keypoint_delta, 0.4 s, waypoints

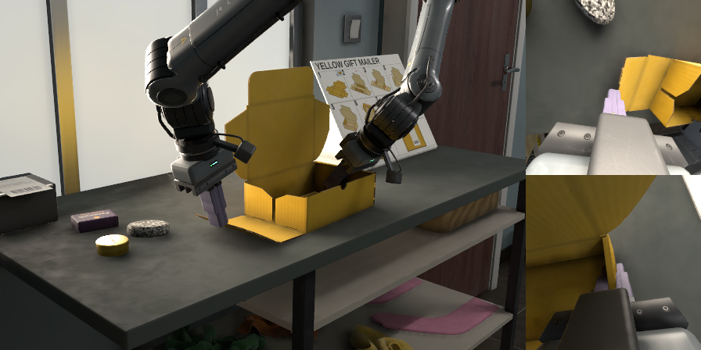R 155 353 1281, -49 75 44, 66 0 75, 13. L -73 334 987, 19 96 22, 64 -29 71, 0. Base. Camera 384, 0 25 97, 100 -1 0

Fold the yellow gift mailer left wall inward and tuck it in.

R502509499500497505494497498 L481540478527479528529486529 B500500500
